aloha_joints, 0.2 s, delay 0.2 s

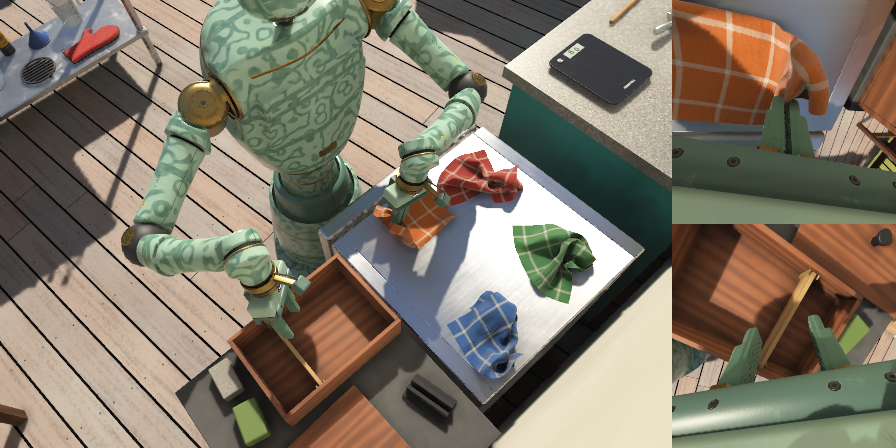R joints 69 61 -39 106 114 -124 31, 527 -371 202, 35 1 -94, 67 -70 24, 50. L joints 69 16 -66 101 106 -114 113, 448 -14 77, 0 -28 -96, 1 -96 28, 3. Torso joints 307. Base. Camera 901 -426 1177, -43 23 -87, 63 77 -10
[1.209, 0.281, -1.147, 1.759, 1.846, -1.989, 1.974, 0.03, 1.196, 1.063, -0.684, 1.848, 1.983, -2.160, 0.536, 0.46, 0.307, 0.000, 0.000, 0.000]

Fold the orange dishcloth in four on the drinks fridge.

[1.169, 0.323, -1.107, 1.787, 1.834, -1.954, 1.924, 0.04, 1.198, 1.062, -0.686, 1.849, 1.983, -2.162, 0.541, 0.46, 0.307, 0.000, 0.000, 0.000]
